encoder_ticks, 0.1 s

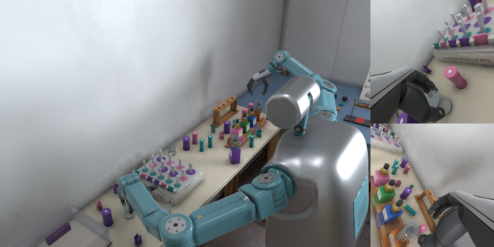R joints 104 77 -67 67 103 -81 -37, 535 -548 998, 0 0 -100, 89 46 0, 47, tips 15 16 124, 24 78 125, 6 77 125. L joints 86 67 -75 90 83 -52 -1, 606 374 848, 0 0 -100, -92 39 0, 34, tips 15 -22 125, 24 -70 126, 6 -72 125. Torso joints 190. Base. Camera -177 997 1784, 53 -68 -50, -79 -61 -2
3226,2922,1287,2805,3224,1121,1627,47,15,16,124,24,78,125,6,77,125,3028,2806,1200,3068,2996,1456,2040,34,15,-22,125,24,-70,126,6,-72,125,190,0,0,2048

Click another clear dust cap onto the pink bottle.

3226,2922,1287,2805,3224,1121,1627,47,15,15,124,24,78,125,6,78,125,3028,2806,1200,3068,2996,1456,2040,16,17,-39,121,23,-63,124,6,-66,123,190,0,0,2048
